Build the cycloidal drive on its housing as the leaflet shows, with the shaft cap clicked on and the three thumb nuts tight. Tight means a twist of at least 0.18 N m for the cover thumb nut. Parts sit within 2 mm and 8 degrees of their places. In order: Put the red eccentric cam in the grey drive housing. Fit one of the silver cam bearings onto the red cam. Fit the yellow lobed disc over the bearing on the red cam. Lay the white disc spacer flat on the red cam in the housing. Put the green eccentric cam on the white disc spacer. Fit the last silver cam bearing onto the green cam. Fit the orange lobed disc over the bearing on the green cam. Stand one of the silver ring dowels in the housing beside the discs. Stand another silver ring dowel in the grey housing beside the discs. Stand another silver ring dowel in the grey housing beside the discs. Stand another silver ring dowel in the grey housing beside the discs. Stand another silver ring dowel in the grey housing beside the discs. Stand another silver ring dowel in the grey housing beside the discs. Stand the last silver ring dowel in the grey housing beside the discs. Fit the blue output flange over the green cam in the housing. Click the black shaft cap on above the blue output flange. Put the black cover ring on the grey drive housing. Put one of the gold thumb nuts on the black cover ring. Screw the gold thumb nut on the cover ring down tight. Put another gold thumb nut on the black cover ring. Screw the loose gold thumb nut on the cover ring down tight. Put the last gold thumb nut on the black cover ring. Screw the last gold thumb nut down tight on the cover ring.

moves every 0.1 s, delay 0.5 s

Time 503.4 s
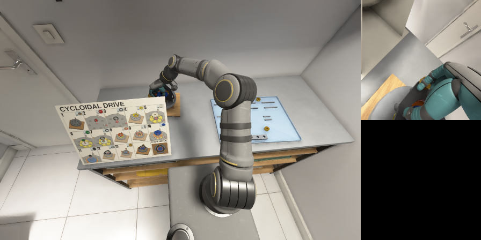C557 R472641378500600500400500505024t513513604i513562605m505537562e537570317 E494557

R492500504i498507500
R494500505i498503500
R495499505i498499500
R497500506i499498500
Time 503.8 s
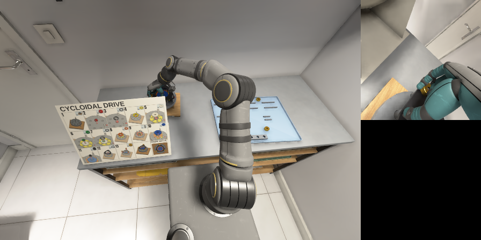C557 R470641377500600500400500505026t513513604i514567606m505537562e537570317 E494557

R498500507i499496500
R500500508i500496499
R501499508i500495499
R503499508i500495499
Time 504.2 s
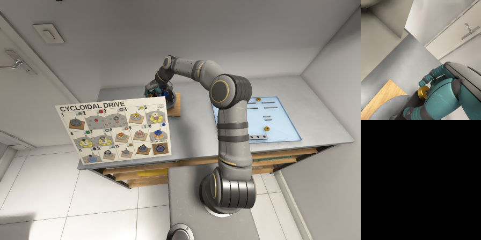C557 R467641378500600499400500505029t513513604i513572606m505537562e535571317 E494557

R504500508i500494500
R506500508i500493500
R507500507i500492500
R508499507i500491500
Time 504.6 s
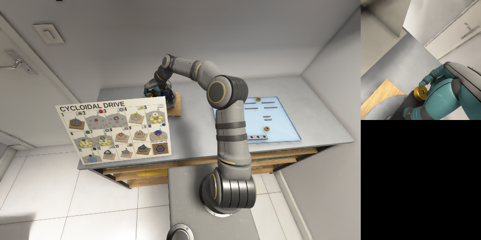C557 R466641380500600499400500505028t513513604i512570605m505537562e534573319 E494557

R508499505i501490500
R509500505
R510500504i502489499
R510500501i502490499
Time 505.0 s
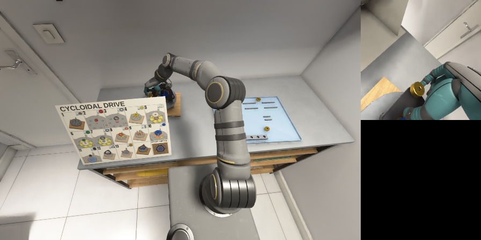C557 R466641382500600499400500505028t513513604i512571605m505537562e533575320 E494557

R510499499
R509499499i501499500
R508499498i500502501
R507500496i500505501
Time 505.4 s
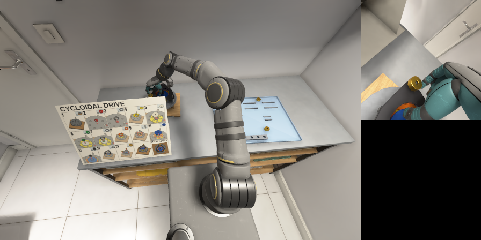C557 R468641384500600500400500505027t513513604i511568605m505537562e534575320 E494557

R506500495i499505500
R505500494i500505500
R503499493i500504500
R501499492i500504500
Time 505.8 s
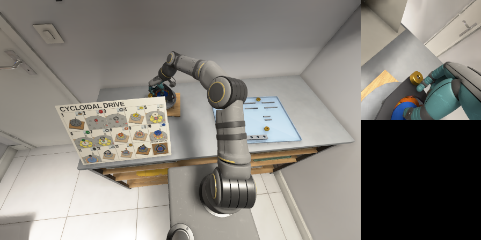C557 R471641384500600500400500505022t513513604i513559605m505537562e535575320 E494557

R500500491
R499500491
R497500491i501504500
R495500491i501505501
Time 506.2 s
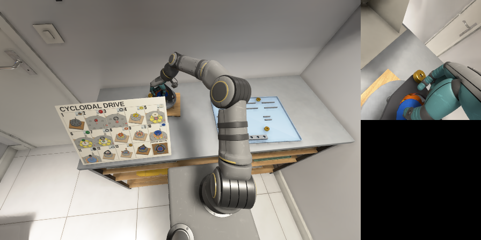C557 R473641383500600500400500505024t513513604i512563605m505537562e537573319 E494557

R495500492i501506501
R493500493
R500500500500500500500i501508501
R502500503i501508500
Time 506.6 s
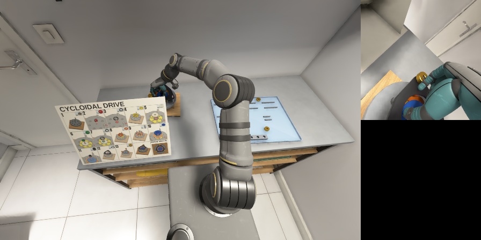C557 R471640380500600500400500505024t513513604i512564605m505537562e536571317 E494557

Ri500509500
Ri499508500
hold
hold
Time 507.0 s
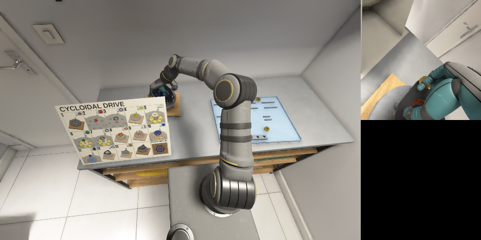C557 R472641378500600500400500505024t513513604i513562605m505537562e538570317 E494557

R502501499500499500500t500501500i498503500
R503501496500497500500t500500501i498502500
R499501493500491500500
R493500491500485500500i499500499
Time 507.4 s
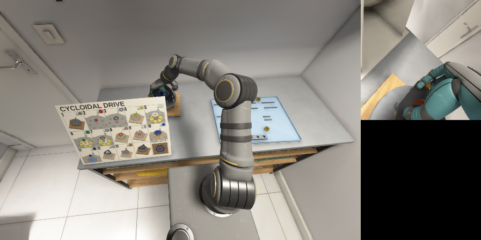C557 R473641379500600500400500505026t513513604i515566606m505537562e538570317 E494557

R486500493500480500500i500498500
R482500497500478500500i500498500
R481500503500478500500t500500499i500498500
R481500508500479500500
R484500511500482500500
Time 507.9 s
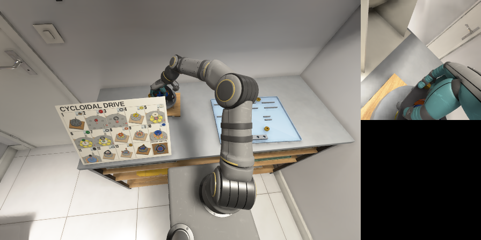C557 R474641378500600500400500502027t513513605i513568606m505537562e539570317 E494557

R487501511500485500500
R490501510500488500500
R493501507500491500500
hold
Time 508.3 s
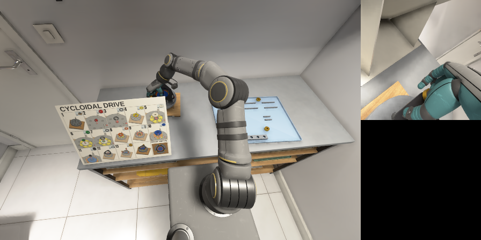C557 R468641376500600500402500479026t513513605i513566606m505537562e535576321 E494557

R499500502
hold
hold
hold
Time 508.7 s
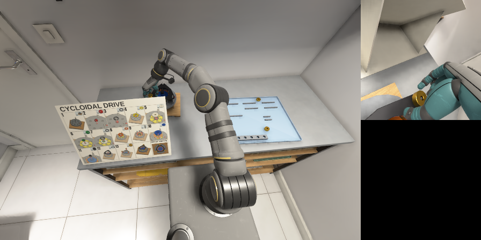C557 R464641380500600500408500461025t513513604i513565605m505537562e525588325 E494557

R500499500501500500500t500502500i500497500
R500498500t500505500i500495500
R500498500i500495500
R500498500500501500500t500504500i500495500
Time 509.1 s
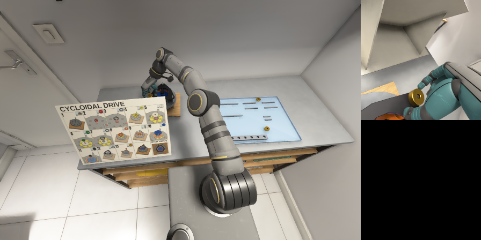C557 R463642381500600500410500457025t513513604i513565605m505537562e521593326 E494557

R500499500500506500500t500503500i500495500
R500499500500513500500t500503500i500495500
R501499500500518500500t500504500i500495500
R502499500500520500500i500495500
R502500500500521500500t500499500i500495500
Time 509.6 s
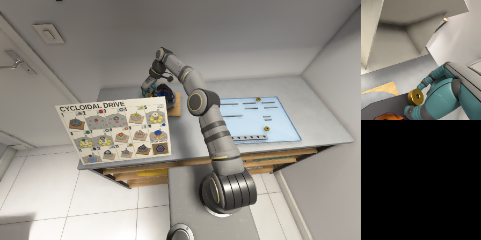C557 R462641381500600500410500457020t513517604i513561605m505537562e521592326 E494557

R502500500500521500500t501511497i501487496m500500499
R502500500500521500500t503525491i504475489m500500497
R503499501500520500500t505535485i507468482
R502499500500517501500m500500497
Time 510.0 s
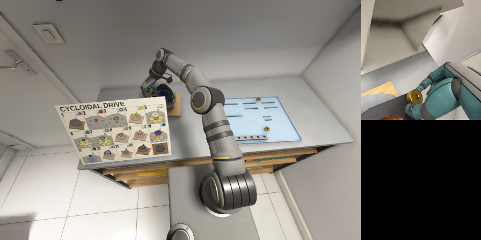C557 R462641381500600500406500466014t513520604i513556605m505537562e525588325 E494557

R502499500501513501500t506534485i506467482m500500497
R502499500501509500500
R502499501500507500500m500500497
R502499501500507500500
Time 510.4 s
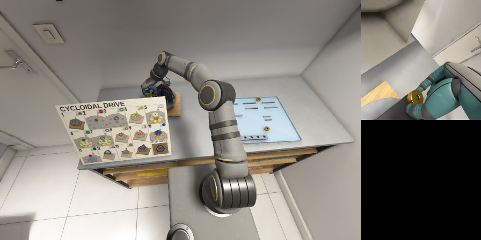C557 R462641381501600500401501489012t511521604i513554605m505537561e530579322 E494557

R502499501500507500500
R502499501500507500500t509534484m500500498
R502499501500507500500
R502499501500507500500
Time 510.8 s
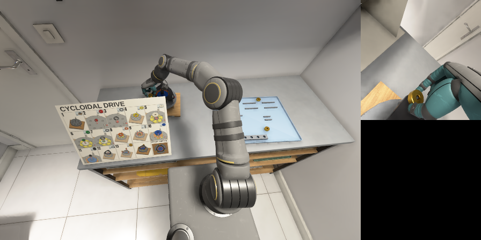C557 R462641381500600501400500506010t510522604i513553605m505537557e532575320 E494557

R502499501501507500500m500501498
R502499501500507500500
R502499501500506500500
R502499501500505500500
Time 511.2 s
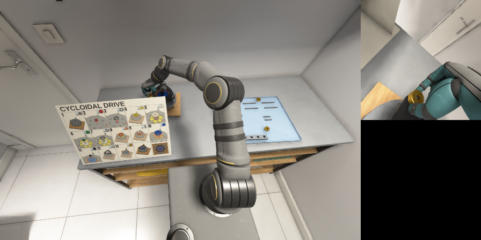C557 R462641381500600500401500513010t509522604i513553605m505537555e532573318 E494557

hold
Rt510533484i507468482
hold
hold
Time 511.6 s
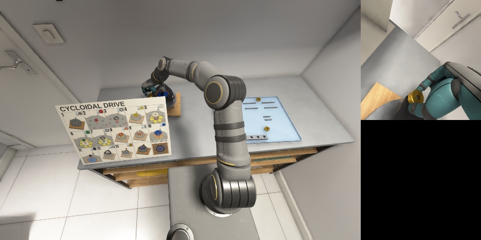C557 R462641381500600500402500521011t510523604i513553605m505538553e532571317 E494557

R502499501500506500500
R502499501500513500500
R502499500500519500500
R502499501500520500500
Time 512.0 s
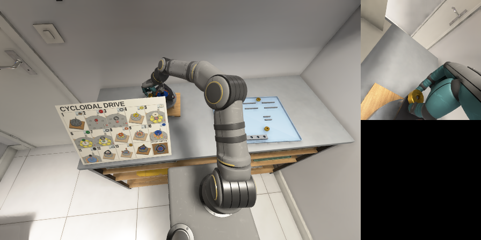C557 R462641381500600500403500525011t510523604i513553605m505538552e532570316 E494557

R502498501500515500500
hold
hold
hold
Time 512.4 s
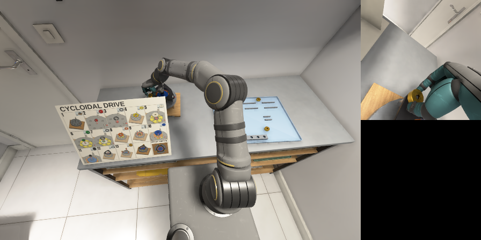C557 R462641381500600500405500530011t512523604i513553605m505538552e531569315 E494557

hold
R502499500t504518495i503482494
Rt499500500i500499500
Rt500499500i500501500
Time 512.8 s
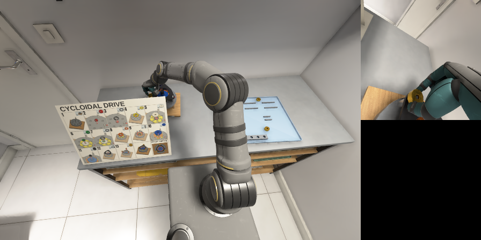C557 R462641381500600500411500546011t512523604i513553605m505538552e530565312 E494557

Rt501499500i500501500
Rt501498500i500501500
Rt501497500i500501500
Rt501494500i500506499m500499504
Rt501496500i500506499m500499505
hold
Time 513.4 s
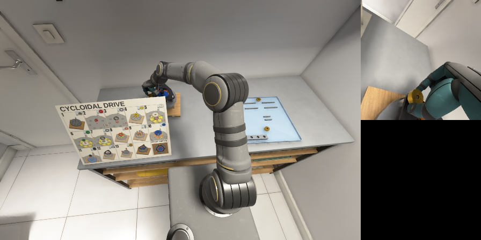C557 R462641381500600500412500547013t511521604i513556606m505538552e529565312 E494557

Ri500501500m500500505
Rm500500505
hold
Rm500500503
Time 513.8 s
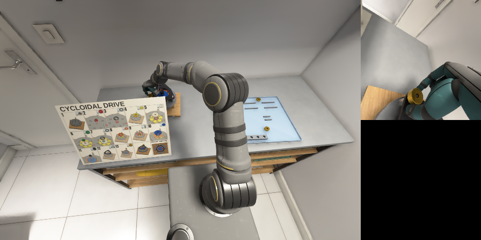C557 R463641381500600500412500547019t512518604i513560605m505537554e529565312 E494557

hold
hold
R501499500500498500500
R501499500500495500500
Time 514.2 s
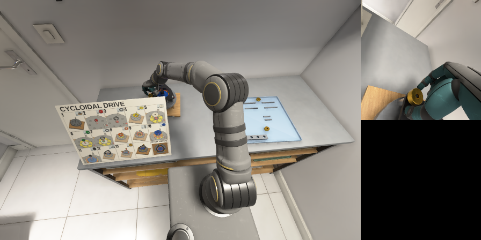C557 R462641381500600500412500547021t512516604i513562605m505537560e529565312 E494557

R500499500500490500500
R500500500500485500500
R500500500500481500500
R501500500500478500500
R501500500500476500500
R501500500500476500500
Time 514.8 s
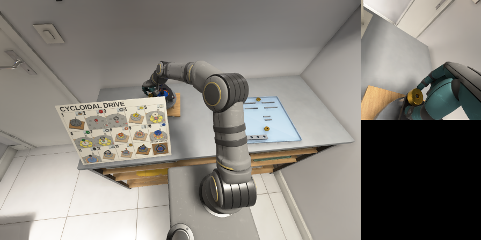C557 R462641381500600500411500545021t512516604i513562605m505537562e530565312 E494557

R501500500500476500500
R500499500500476500500
R500499500499475500500
R499499500499475500500
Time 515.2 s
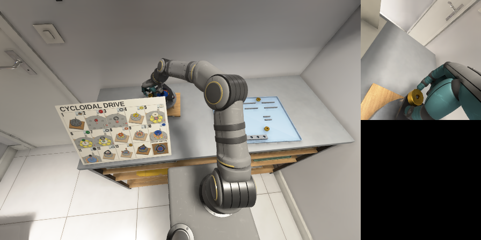C557 R462641381500600500404500528021t512516604i513562605m505537562e531569316 E494557

R500500500499477500500
R500500500500479500500
R501500500500482500500
R500500500500485500500
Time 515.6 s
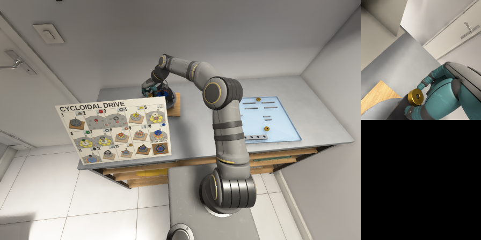C557 R462641381500600501400500501021t512516604i513562605m505537562e531576320 E494557

R501500500500489500500
R501500499500493499500
R501499500500496500500
hold
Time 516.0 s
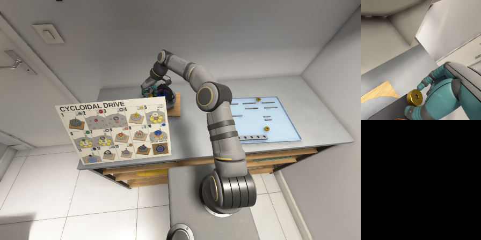C557 R462641381500600500403500475021t512516604i513562605m505537562e527584324 E494557

hold
hold
hold
R501500499t500504501i500495500
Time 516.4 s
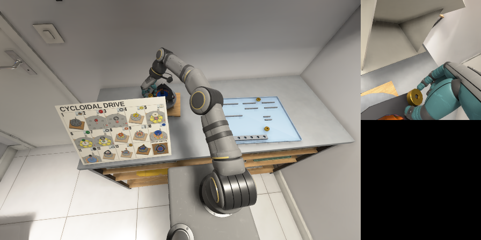C557 R462641381500600500408500461021t512516604i513562605m505537562e523590326 E494557

hold
Rt500504500i500495500
R501499500500501500500t500505500i500495500
R501499500500506500500t500505500i500495500
R501499500500512500500t500499500i500495500
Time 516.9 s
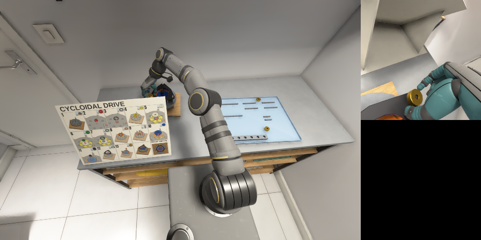C557 R462641381500600500408500460021t512516604i513562605m505537562e522591326 E494557

R501499500500517500500t501507498i501494498
R502500500500520500500t502521493i503481493m500500498
R502500500501521500500t504533486i505471485m500500497
R502499500501521500500t506535484i506468483
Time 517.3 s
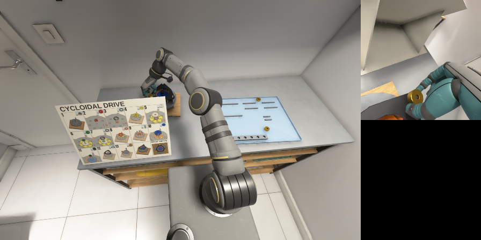C557 R462641381500600500408500460014t513520605i513556605m505537562e523591326 E494557

R502499501501520500500m500500497
R502499501500519500500m500500497
R502499501500514501500t511534484
Rm500500497
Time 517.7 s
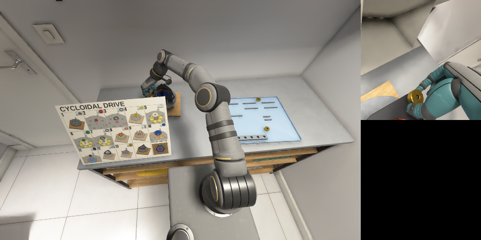C557 R462641381501600500403501477011t511522604i514554605m505537561e527585324 E494557

R502499500500503500500
hold
Rt513533484m500500498
hold
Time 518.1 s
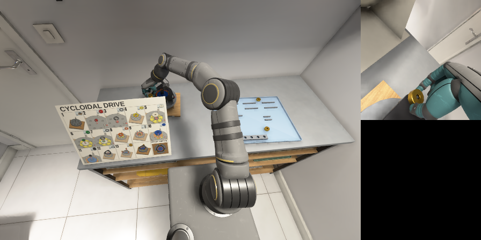C557 R462641381501600500400501499009t507524604i513554605m505537558e531577321 E494557

R501499500500503500500
R501499500500507500500t514533484m500501498
R501499500500512500500
R501498500500514500500
R502498500500516500500
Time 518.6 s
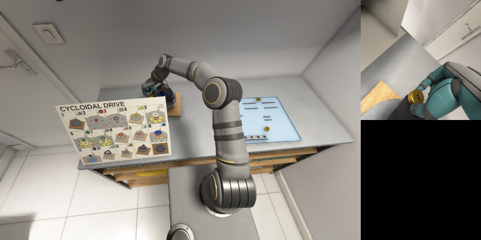C557 R462641381500600500400500504009t507524603i513554605m506537555e532575320 E494557

R502499500500516500500
R502499500500513500500
R501499500500509500500
Rt514534484i506469484
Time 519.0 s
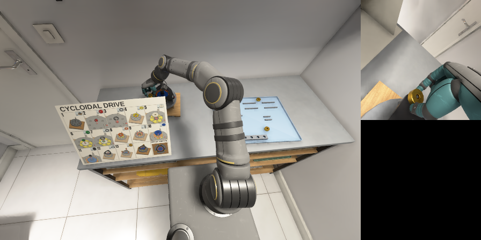C557 R462641381500600500401500511010t508524604i513554605m506538553e532574319 E494557

hold
hold
hold
R502499500500505500500
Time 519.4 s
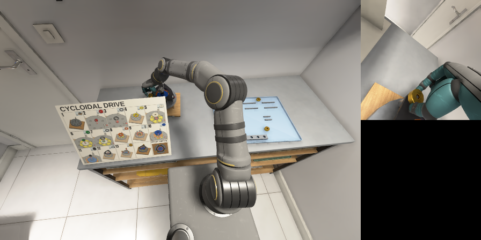C557 R462641381500600500404500527010t509524604i514554605m506538552e532570316 E494557

R502499500500511500500
R502499500501515500500
R502499500500517500500
R502498500500517500500t514534483
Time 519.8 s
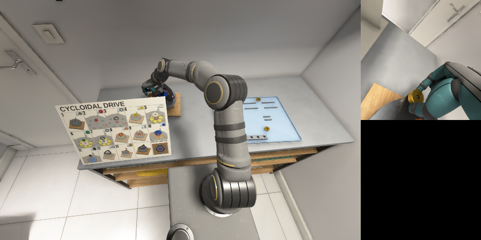C557 R462641381500600500404500529010t509523604i513554605m506538552e531569316 E494557

R502498500500517500500
R502498500500513500500
hold
hold
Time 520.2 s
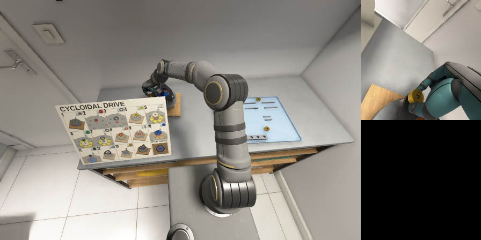C557 R462641381500600500408500539010t510524604i513554605m506538552e531567314 E494557

hold
hold
Rt508519494i502483494
Rt500501500i500499500
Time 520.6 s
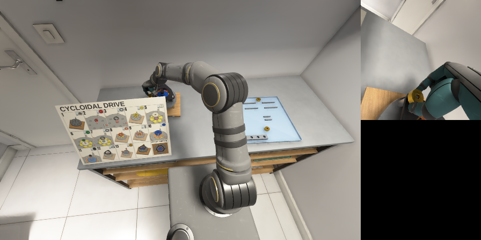C557 R462641381500600500415500553010t510524604i513554605m506538552e528564311 E494557

Rt500499500i500501500
Rt501498500i500501500
Rt501498500i500501500
Rt501497500i500501500
R501500500t501494500i500506500m500499504
Rt502495500i500507499m500498506
